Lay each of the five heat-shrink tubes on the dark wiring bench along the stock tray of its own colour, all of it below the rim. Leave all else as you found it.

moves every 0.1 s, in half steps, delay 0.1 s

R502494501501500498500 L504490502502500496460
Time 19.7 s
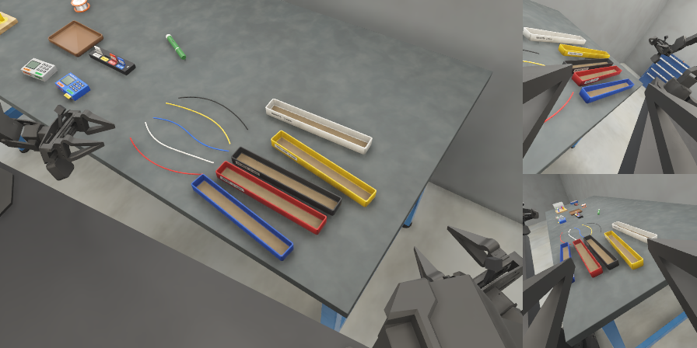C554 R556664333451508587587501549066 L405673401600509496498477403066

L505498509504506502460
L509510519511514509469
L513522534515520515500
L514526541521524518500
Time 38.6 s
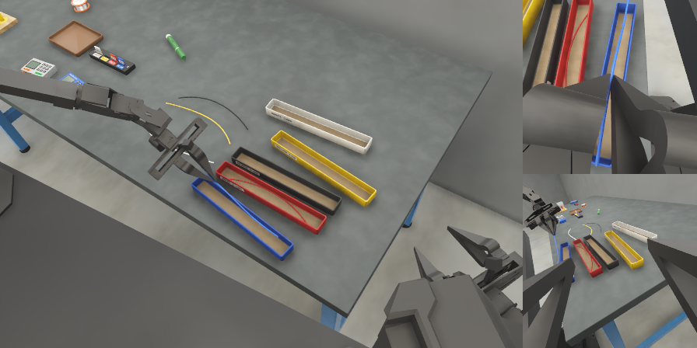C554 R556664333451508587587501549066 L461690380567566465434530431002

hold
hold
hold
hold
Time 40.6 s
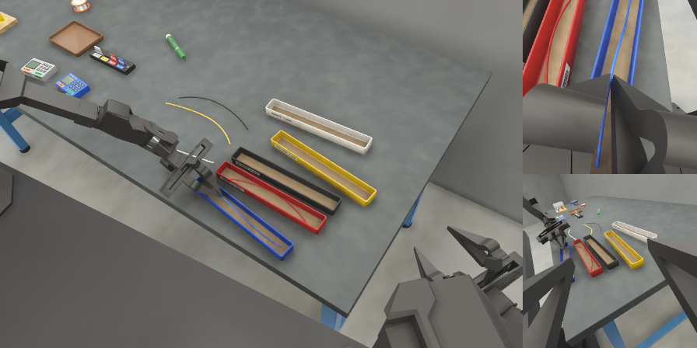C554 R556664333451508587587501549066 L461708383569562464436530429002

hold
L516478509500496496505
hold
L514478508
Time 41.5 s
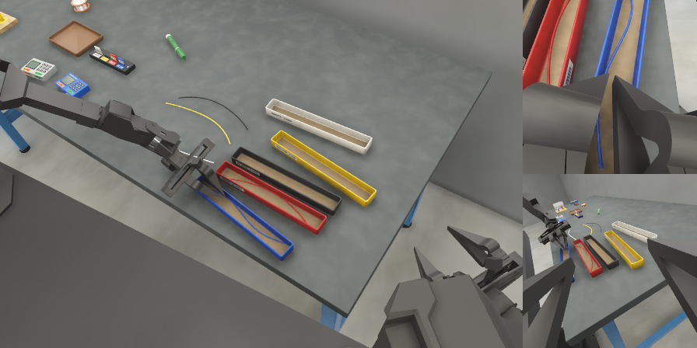C554 R556664333451508587587501549066 L461707383569563464436529429005

L485384533
L481390557498500495500
L477400577494502499500
L470418587489504506500
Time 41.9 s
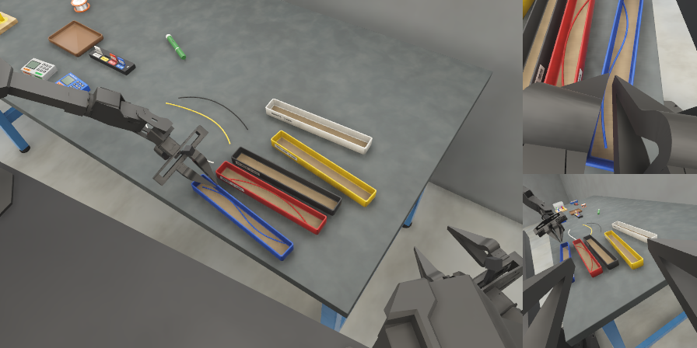C554 R556664333451508587587501549066 L458697387569562463436528429005

L470434587487504510500
L482444566491504505500
L494450539
hold
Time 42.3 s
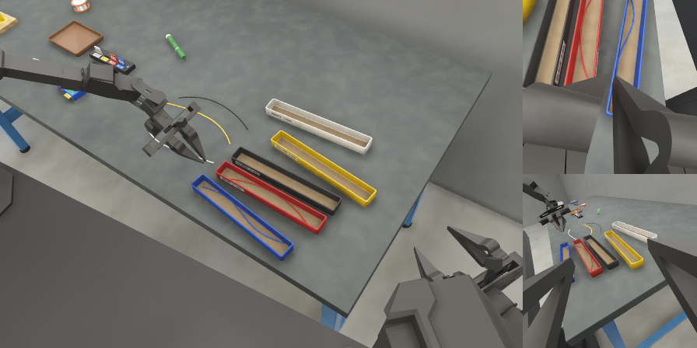C554 R556664333451508587587501549066 L452693399562565457432517428005

hold
L505468539501494494515
L498476578499490497500
L489476620497484497500
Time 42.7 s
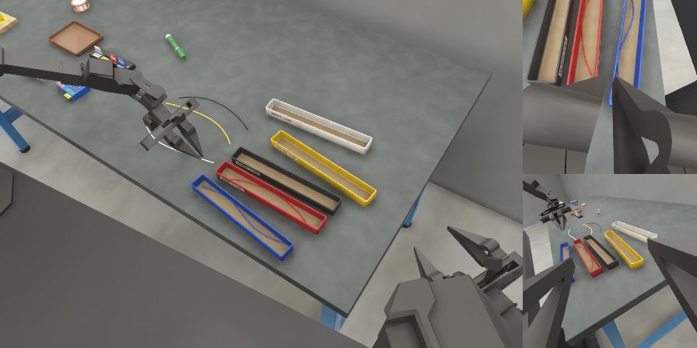C554 R556664333451508587587501549066 L451693401561565456432516429019

L483476648496480498500
L479480657496478498500
L478480654496480498500
L479484652496480498500
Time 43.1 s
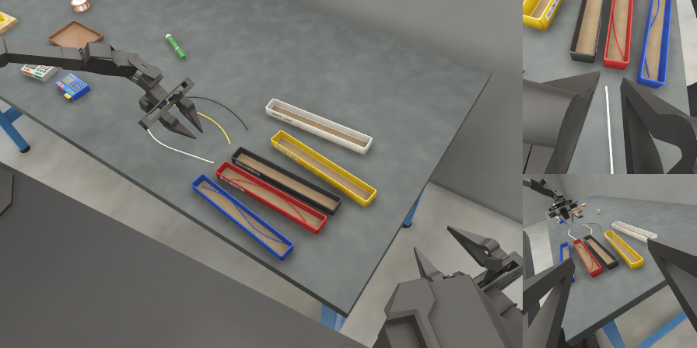C554 R556664333451508587587501549066 L447692424565565461440513421020

L480488653498480499500
L480492653498480499500
L479496651498482499500
L480500644498482499500
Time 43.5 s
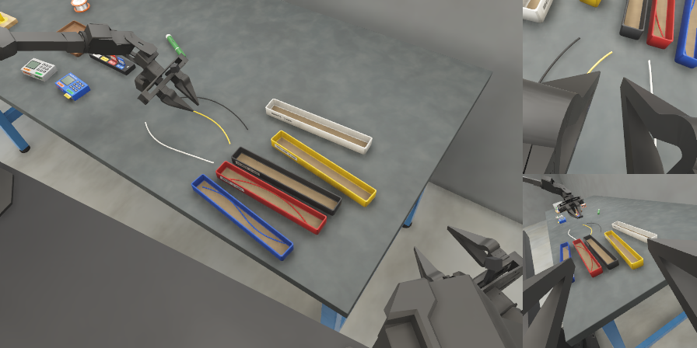C554 R556664333451508587587501549066 L443694444567565465447510416020

L481502638498482499500
L482502625499484497500
L485500609499486497500
L490494577
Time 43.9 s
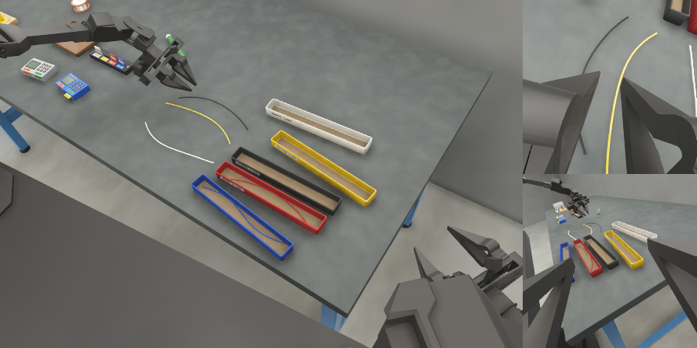C554 R556664333451508587587501549066 L439698464569566470455507411020

L498486545502494496500
L504480521
hold
L510478507505500498500
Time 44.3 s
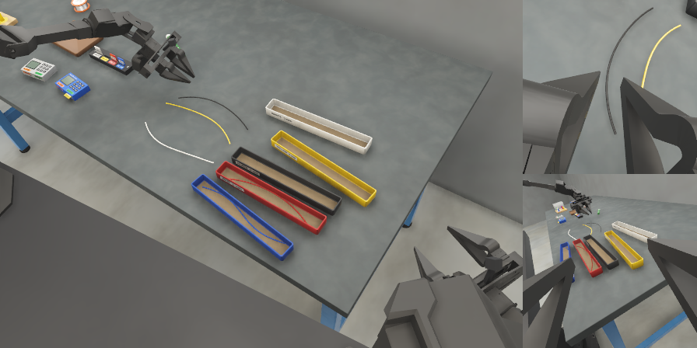C554 R556664333451508587587501549066 L437699471570566471457506410020

L522490501508498508500
L536502494512498518500
L551516483515500524500
L561526477517502525500
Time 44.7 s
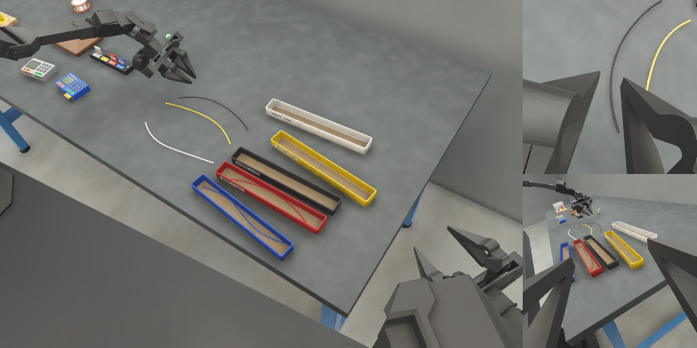C554 R556664333451508587587501549066 L439703471564573475459504409020

L560530478516504518500
L550530485511502509500
L537526495508502501500
L525518502
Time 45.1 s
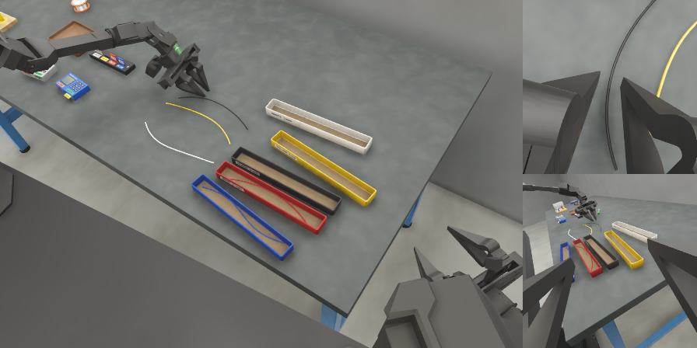C554 R556664333451508587587501549066 L446711466556580477457504410020

L520504504
hold
hold
hold
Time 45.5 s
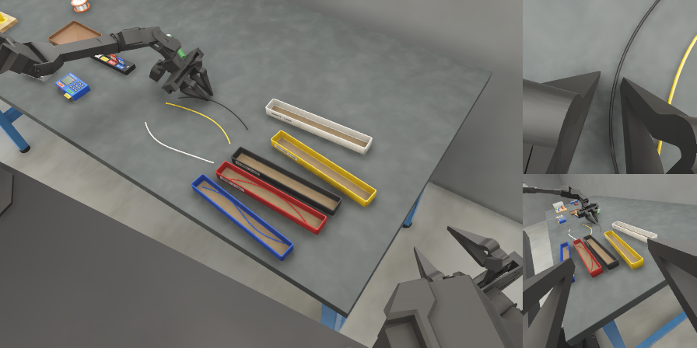C554 R556664333451508587587501549066 L447713467556580478457505410019

L513488501504502495487
hold
hold
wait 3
L512488499503502497511
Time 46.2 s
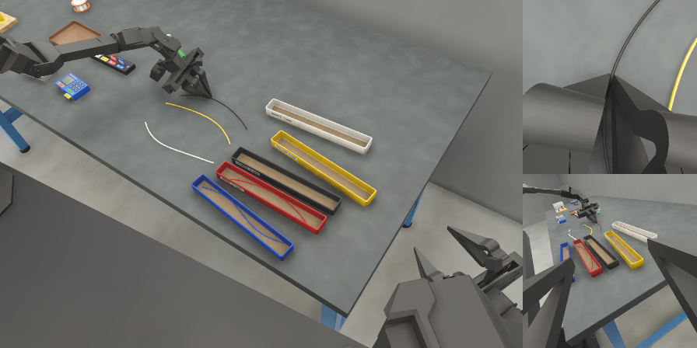C554 R556664333451508587587501549066 L447713467556580478457505410003

hold
hold
hold
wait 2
L511488496502502496492
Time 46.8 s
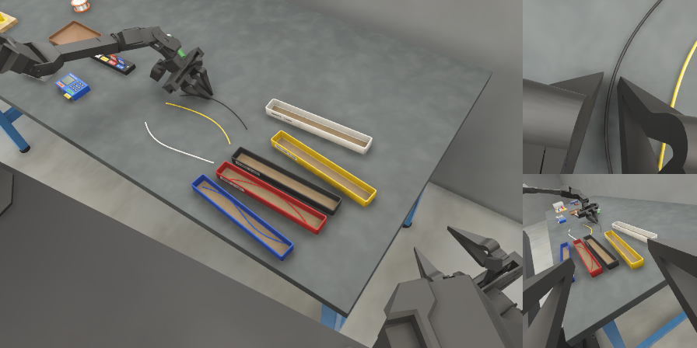C554 R556664333451508587587501549066 L447713468556580478457506410014

hold
hold
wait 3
L515444500505500493500
L518400499509500491500
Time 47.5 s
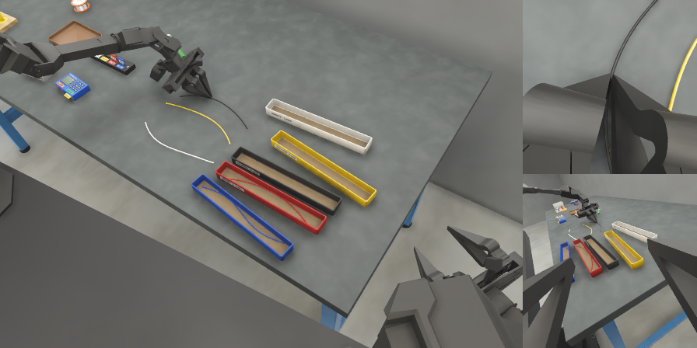C554 R556664333451508587587501549066 L447713467556580478457505410003

L517368490508502486500
L520342478507506479500
L522332464506510472500
L527332453506512467500
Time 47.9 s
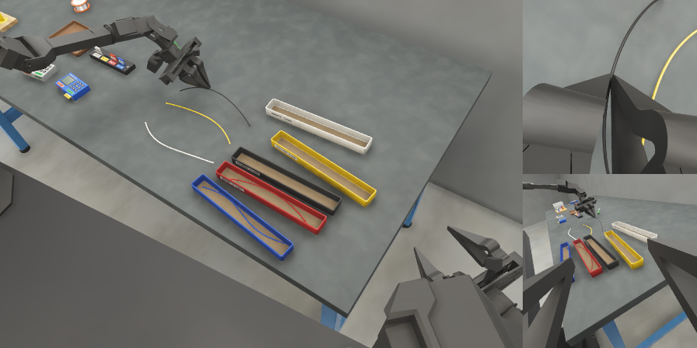C554 R556664333451508587587501549066 L448699465560577478456509411003

L537338436507512468500
L551352415508508473500
L564380395508508477500
L574406377509508480500
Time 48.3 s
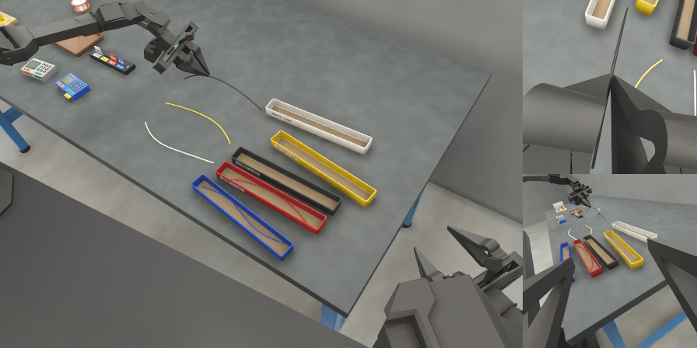C554 R556664333451508587587501549066 L454683455567570476453516413003

L579432371510508483500
L581450372512506483500
L583466377511504485500
L585478382510504487500
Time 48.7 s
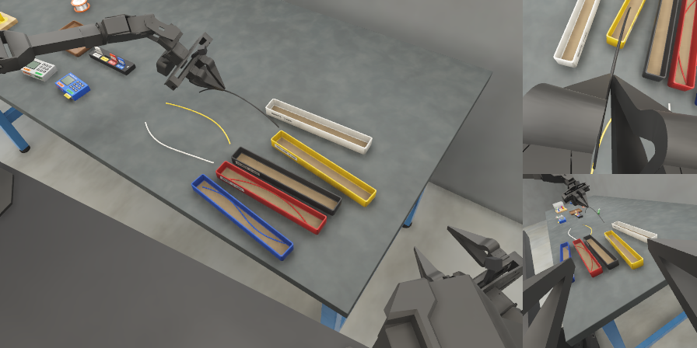C554 R556664333451508587587501549066 L466681435570567476451521416003

L583480381509504489500
L581484381509504489500
L577482385509504489500
L574480393507504488500
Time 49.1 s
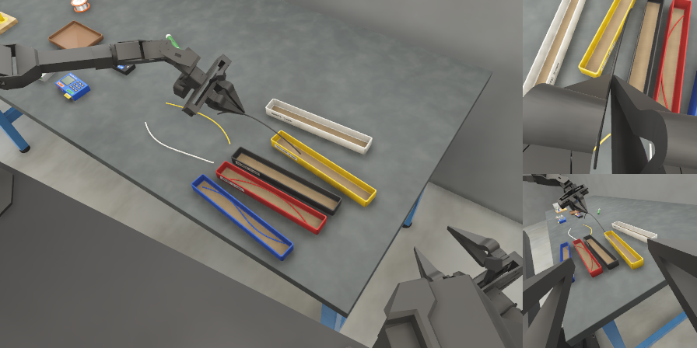C554 R556664333451508587587501549066 L478683417571566477450526418003

L565486402
L557492416505502489500
L548496431
L544494445
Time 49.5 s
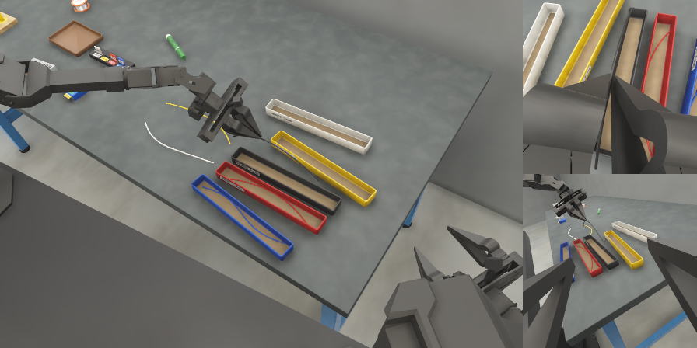C554 R556664333451508587587501549066 L486686402572566477449529419003

L533488464
hold
L514470493501500492500
hold
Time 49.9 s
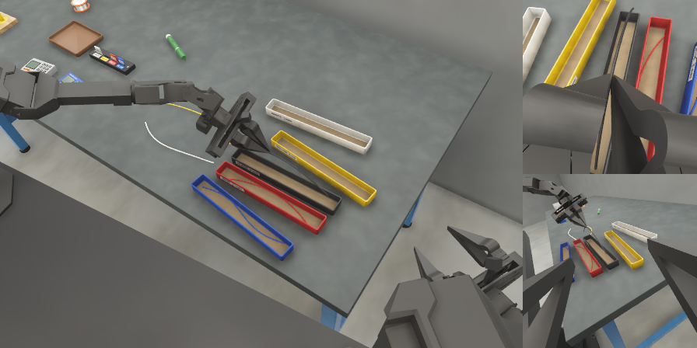C554 R556664333451508587587501549066 L489688398572565478449529419003

hold
hold
hold
hold
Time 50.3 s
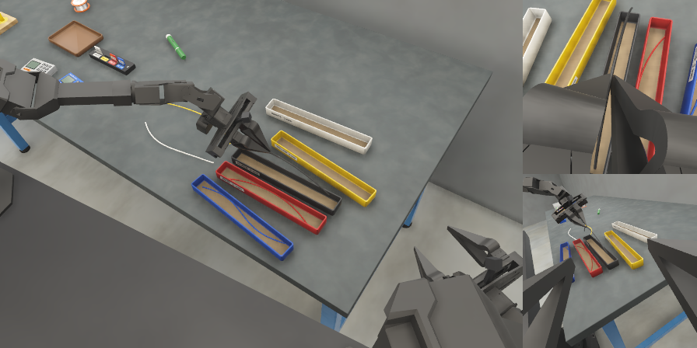C554 R556664333451508587587501549066 L489688398572565478449529419003

hold
hold
hold
hold
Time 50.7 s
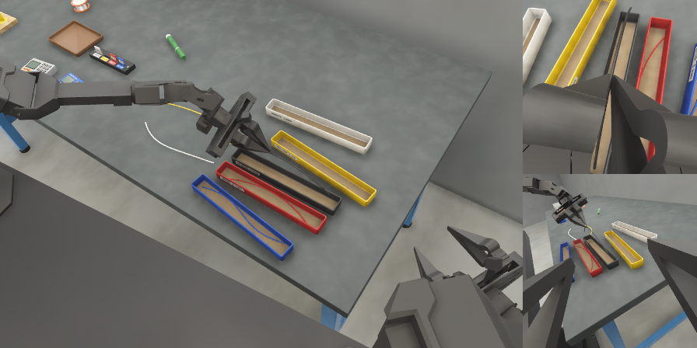C554 R556664333451508587587501549066 L489688398572565478449529419003

hold
hold
hold
L503466503499502487500
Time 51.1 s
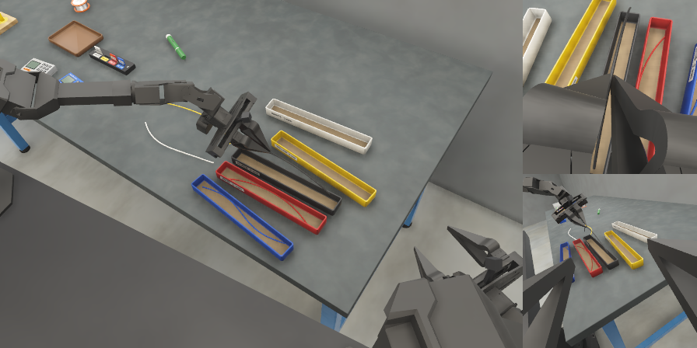C554 R556664333451508587587501549066 L489688398572565478449529419003

L496472509497504483500
L490504513
L491522520495498491500
L496522520
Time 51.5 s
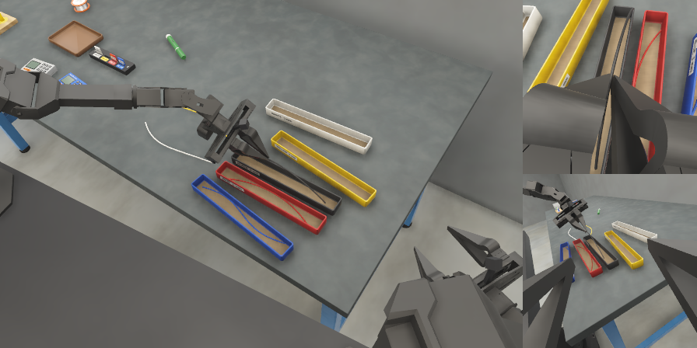C554 R556664333451508587587501549066 L487695398574562474447530420003

L502522516
L509520515
L516512518502496496500
L521508522507494503500
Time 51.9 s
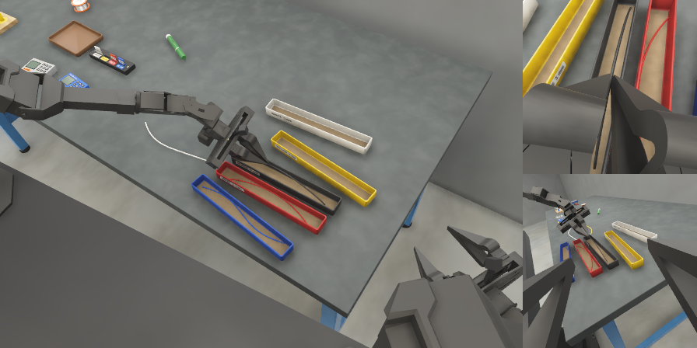C554 R556664333451508587587501549066 L487701399574563474447529420003

L523506521513490510500
L521508518519488517500
L518508508522490520500
L517498497518494514500
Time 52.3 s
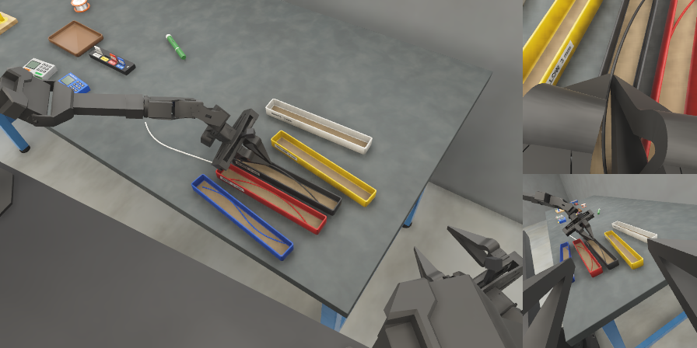C554 R556664333451508587587501549066 L488708403566573485451528418003

hold
hold
hold
L513468499503500493505
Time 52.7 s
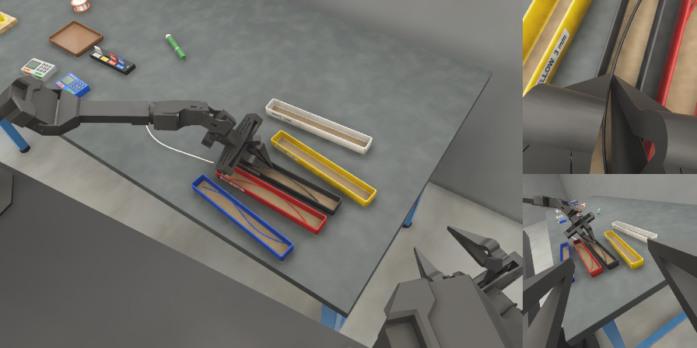C554 R556664333451508587587501549066 L488709402564576488450529419003

L512468499
hold
L512468497501500494500
L510462498
L504430500499500493500
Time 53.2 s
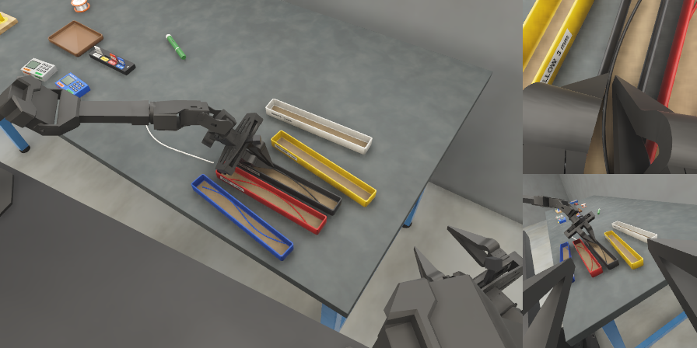C554 R556664333451508587587501549066 L489709403564576489450530419005

L498392504498500490500
L484362512498500486500
L466344527497500483500
L446360542489500480500
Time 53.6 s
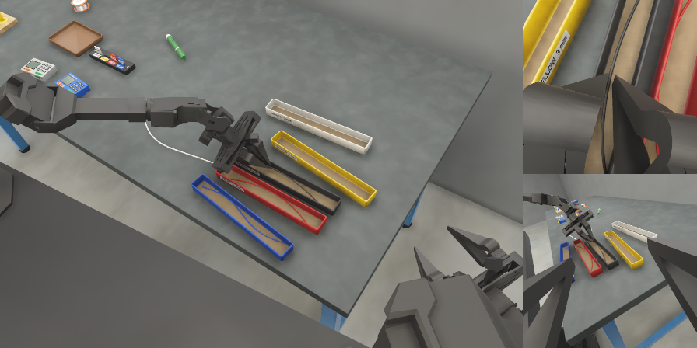C554 R556664333451508587587501549066 L486703402563576486449528419005

L431382553477502477500
L426406555467502475500
L433418551463502475500
L456430535472498479500
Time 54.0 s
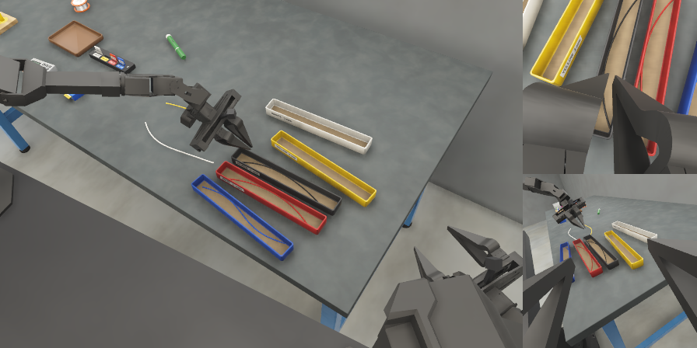C554 R556664333451508587587501549066 L473691409569567474447522418005

L479438517483498484500
hold
hold
R475496522500496496460 L490444502502500490540
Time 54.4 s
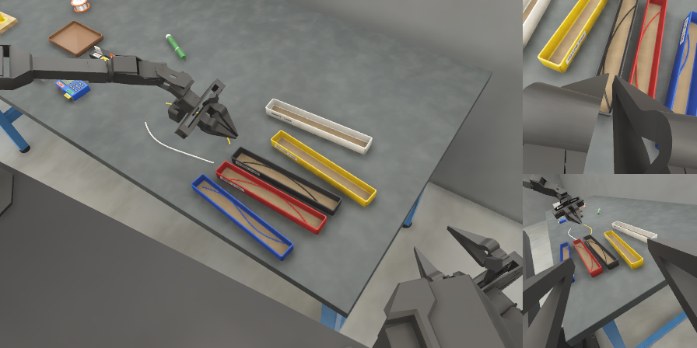C554 R556664333451508587587501549066 L470690411571563469449516416005

R446498544497492492460 L477440507502500490540
R414498565494486489469 L462434512500500489540
R396498577490484487500 L453432518500498491512
R392500581491484485500 L442432522498498490500
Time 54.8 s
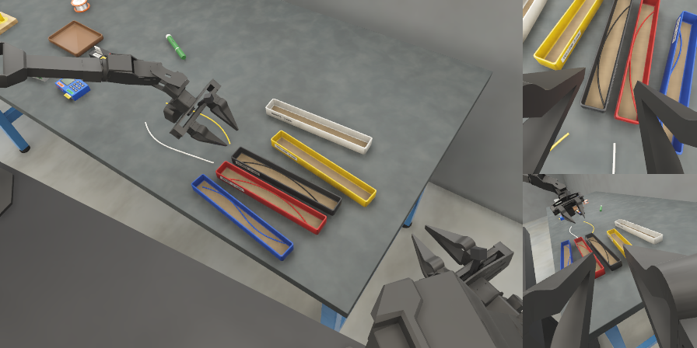C554 R548665339448512584585499553020 L466688410571563468448516416050

R388500584491484485500 L436432520
R390496585493486486500 L434432517498500490500
R393492584493486486500 L432432516497498492500
R395494585493486486500 L432432516497498492500
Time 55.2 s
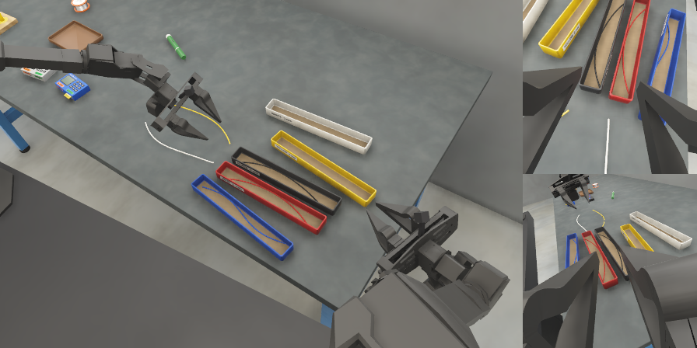C554 R530666352441522578579497561020 L456684413572561467448515416050

R397498585493486486500 L430434515497498492500
R399500589495486487500 L430436515497500492500
R399504591495484487500 L427438516497500492500
R397506590492484488500 L427440516497500492500
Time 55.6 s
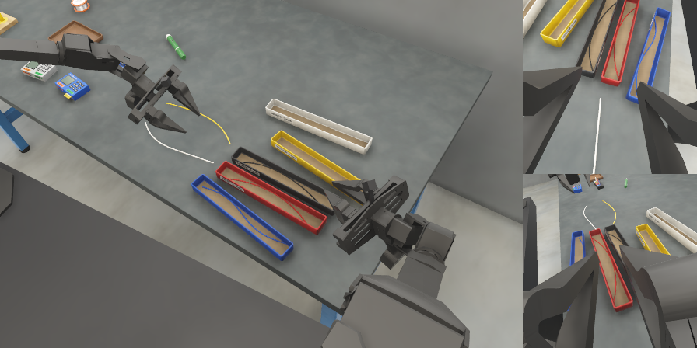C554 R513668365436530571573496568020 L444679414572560465448513415050

R397506590492484488500 L427442518
R395508589493486486500 L427444516499500493500
R395514589495484487500 L429446517499500493500
R393518588495484487500 L428448514498500495500
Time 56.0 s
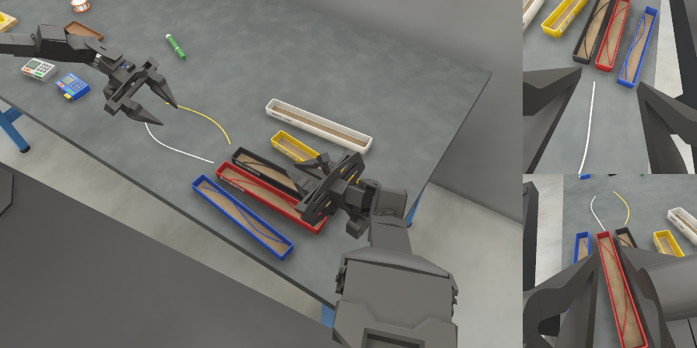C554 R497672377433540563567495574020 L433674416572559463448511415050

R392520586495484487500 L426450513498500495500
R392522586495484487500 L424450513
R390524585495484487500 L424450513499500493500
R392528586494484489500 L429452512499500493500
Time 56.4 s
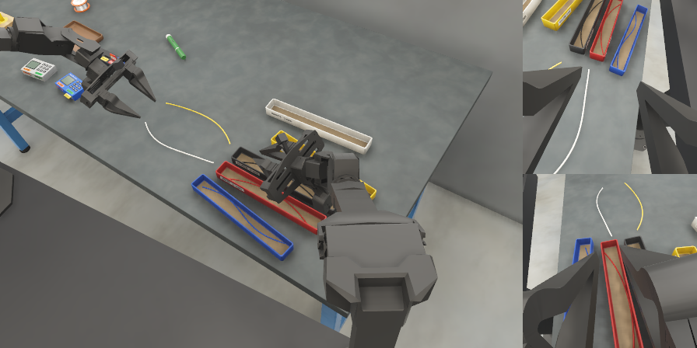C554 R478678391430549553559496581020 L420669418572558462448509415050

R392528586495482487500 L433454514
R393526584495482487500 L438458512500500496500
R394524582495482487500 L442458512500500496500
R397520579497482488500 L448460510500502496500
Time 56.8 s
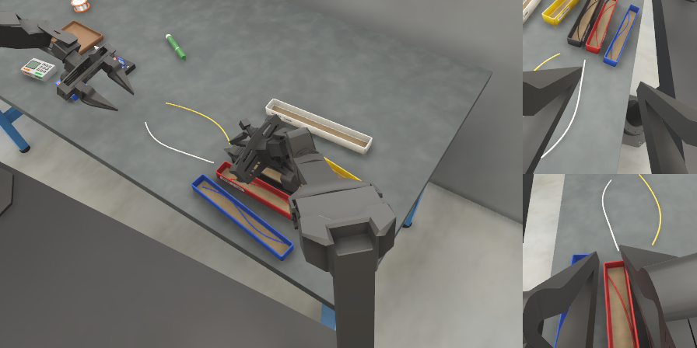C554 R464685402430556544552498585020 L411665420573556461448507415050

R402516577497484488500 L452462509500500496500
R410510570499484488500 L455466508500500496500
R421506559500486491500 L460470506
R445496541 L472474505
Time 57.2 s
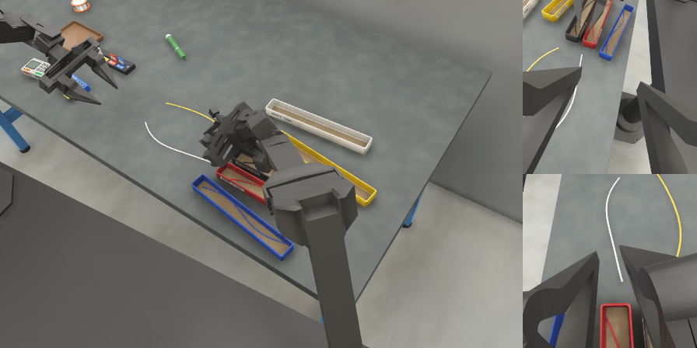C554 R449691413430562535545500589020 L404662421573555459448506415050

hold
hold
R493474512
R493476512504500500500
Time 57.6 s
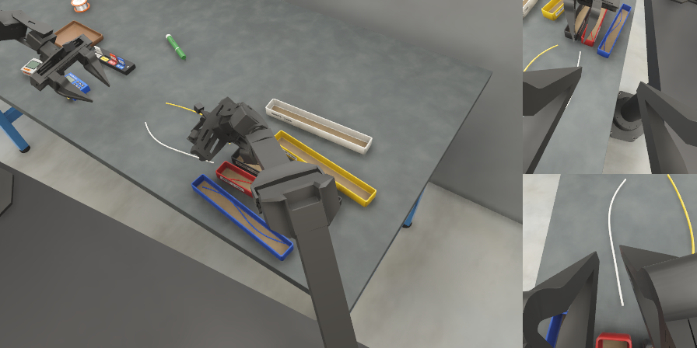C554 R445693416431564532542499591020 L401661421572555459448505415050

R485492515497502492500
R474512519489502480500
R462534521484502473500
R454548521484502471500
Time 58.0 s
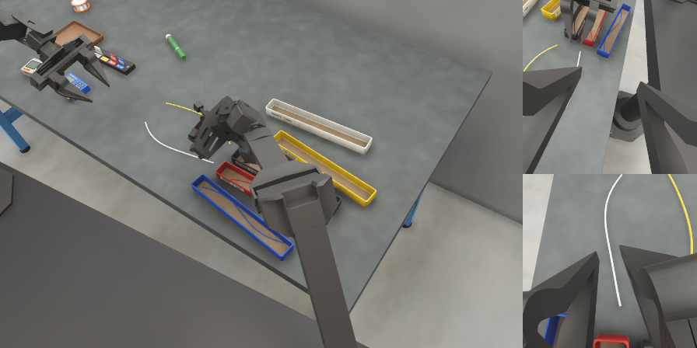C554 R443698418437572529544503590020 L401661421572555459448505415050

R456552520491500476500
R463548519
R473536516
R482524516
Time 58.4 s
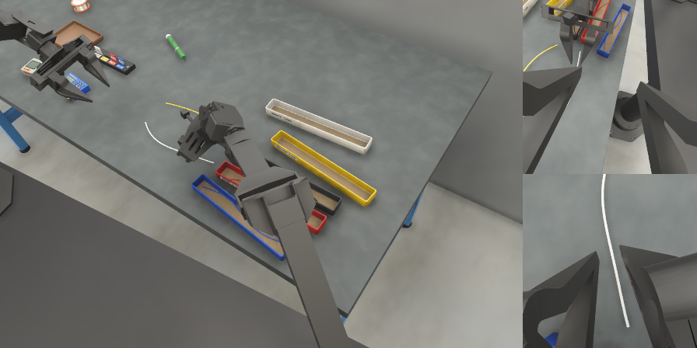C554 R438709419445580524544504590020 L401661421572555459448505415050

R486504516
hold
hold
hold
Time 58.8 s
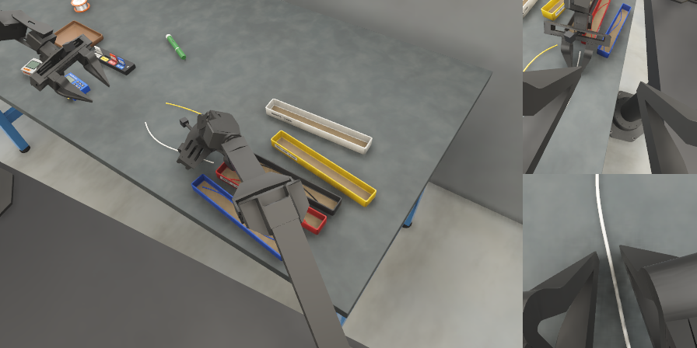C554 R437714420446581524545504589020 L401661421572555459448505415050

R489478510
R489480510
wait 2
R488480508505498502500
hold
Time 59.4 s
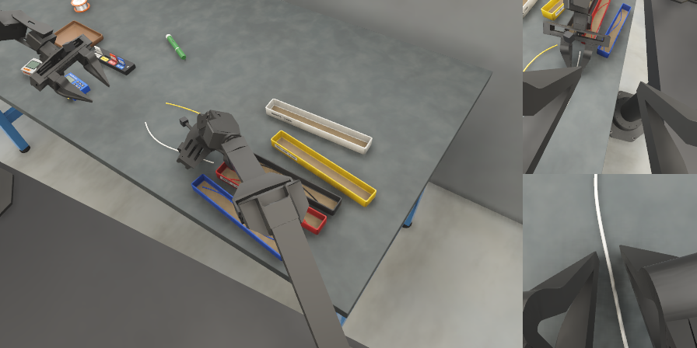C554 R437714420446580524545503589020 L401661421572555459448505415050

hold
R489480506505498502486
hold
R492480508
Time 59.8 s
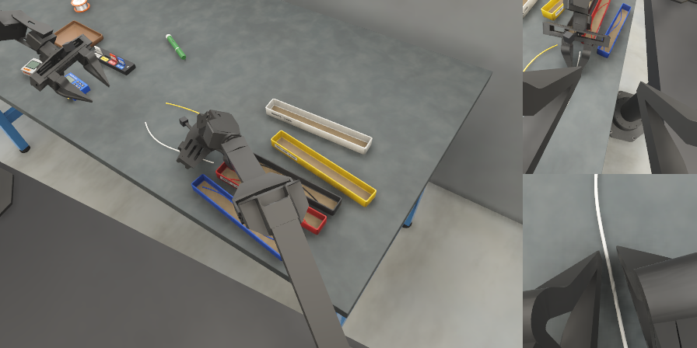C554 R437714420445580524544504590003 L401661421572555459448505415050

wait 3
R503438512507502503500
R514400517511502505500
R526366520517504510500
R536340522525506518500
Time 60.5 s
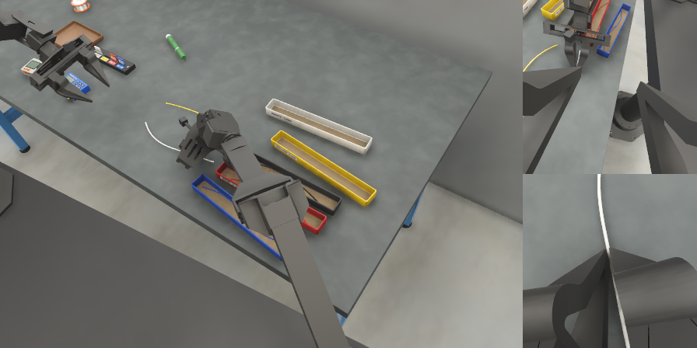C554 R437710420445580524544503590003 L401661421572555459448505415050

R546336520533508525500
R554346515535510531500
R571358512532512527500
R591370512528514521500
